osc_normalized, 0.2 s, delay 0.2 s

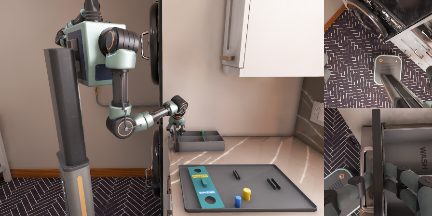R 426 -127 83, 28 42 -86, 82 -57 -1, 10, tips 0 -13 145, 12 14 146, -12 14 146. L 237 306 574, 32 -8 -94, 2 -100 9, 126, tips 0 75 145, 12 -74 147, -12 -74 147. Base. Camera -275 -946 536, 57 77 -27, 80 -60 -1

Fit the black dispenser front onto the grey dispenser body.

[0.001, -0.045, 0.148, -0.011, -0.042, 0.000, 0.41, 0.000, -0.068, 0.000, 0.000, 0.060, 0.000, 0.000, 0.062, -0.001, 0.000, 0.000, 0.000, 0.000, 0.000, 0.000, -1.00, 0.000, 0.000, 0.000, 0.000, 0.000, 0.000, 0.000, 0.000, 0.000, 0.000, 0.000, 0.000]
